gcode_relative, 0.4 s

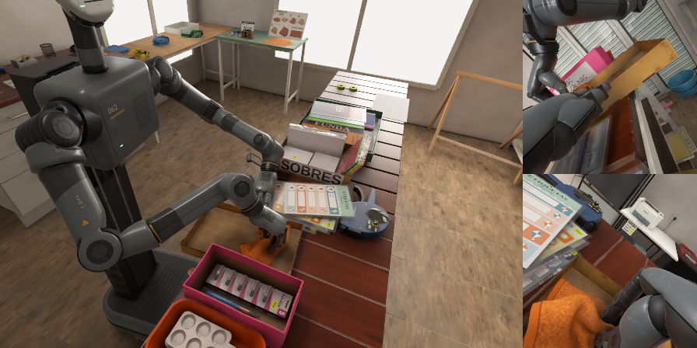R 603 -103 974, 2 1 -100, 100 -5 2, 4, tips 18 30 124, 24 51 125, 6 50 125, -13 48 121. L 511 63 920, 4 -35 -94, -5 94 -35, 29, tips 58 -103 74, 33 -144 95, 6 -153 101, -22 -145 96. Base. Camera 685 -645 1662, -18 76 -63, 96 27 4

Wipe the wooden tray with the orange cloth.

T1 G91 G1 X5.8 Y1.4 Z-0.1 A0.0 B0.0 C0.0 S0.0
T2 G91 G1 X0.0 Y0.0 Z0.0 A0.0 B0.0 C0.0 S25.1
T2 M100 (index) 0.0 1.0 1.2
T2 M100 (middle) 0.0 0.9 1.3
